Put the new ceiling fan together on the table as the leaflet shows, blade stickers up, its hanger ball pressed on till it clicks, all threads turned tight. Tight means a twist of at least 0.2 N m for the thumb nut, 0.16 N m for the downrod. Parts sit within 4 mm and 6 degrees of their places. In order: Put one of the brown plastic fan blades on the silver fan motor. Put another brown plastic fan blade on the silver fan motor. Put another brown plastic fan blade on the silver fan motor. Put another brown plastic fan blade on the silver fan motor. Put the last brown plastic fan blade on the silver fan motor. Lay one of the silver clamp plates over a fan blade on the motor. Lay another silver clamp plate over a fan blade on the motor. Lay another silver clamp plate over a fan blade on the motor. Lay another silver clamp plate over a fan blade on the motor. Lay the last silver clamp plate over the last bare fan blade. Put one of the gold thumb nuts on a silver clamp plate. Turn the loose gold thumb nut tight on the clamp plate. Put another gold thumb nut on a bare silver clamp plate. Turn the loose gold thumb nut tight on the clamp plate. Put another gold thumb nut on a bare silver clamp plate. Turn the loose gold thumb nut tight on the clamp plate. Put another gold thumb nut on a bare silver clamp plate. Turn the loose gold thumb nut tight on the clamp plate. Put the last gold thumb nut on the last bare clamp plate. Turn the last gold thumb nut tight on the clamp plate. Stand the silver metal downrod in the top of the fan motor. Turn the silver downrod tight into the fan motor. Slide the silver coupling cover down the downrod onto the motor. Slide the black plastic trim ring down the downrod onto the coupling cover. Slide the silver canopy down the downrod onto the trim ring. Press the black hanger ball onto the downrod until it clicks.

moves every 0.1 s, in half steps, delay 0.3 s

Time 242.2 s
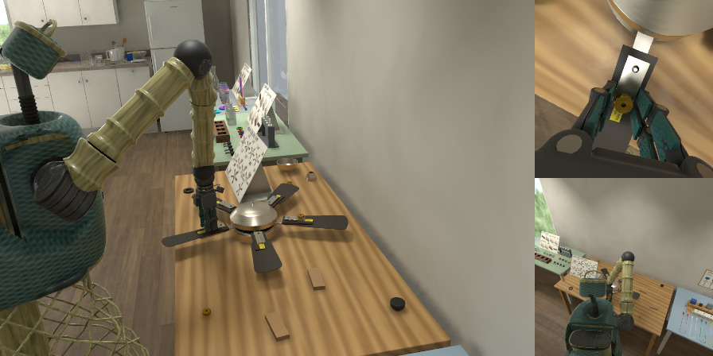C522 R432709649500600500557500418035e443544596

R498500501500392500500
R500500500500390500500e540538462
R500500500500392500500e535534466
R500500500502394499500e530532469
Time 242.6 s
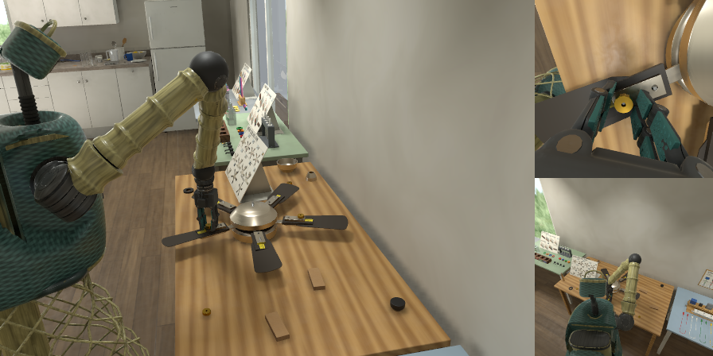C522 R431709649500600500599500486035e455552585

R498500501502396499500e526528475
R499500498499396498500e524528476
R500500500499408498479
R500500500500448500500
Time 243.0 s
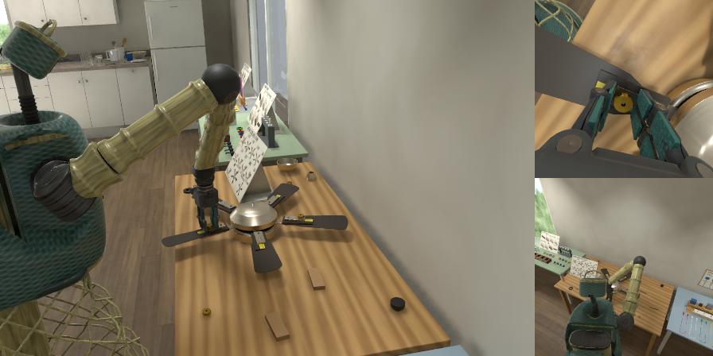C522 R432709650499600500578500562035e463559578

hold
R498498501500498500500
R498498501500512500500
R498498501500552500500e492488507
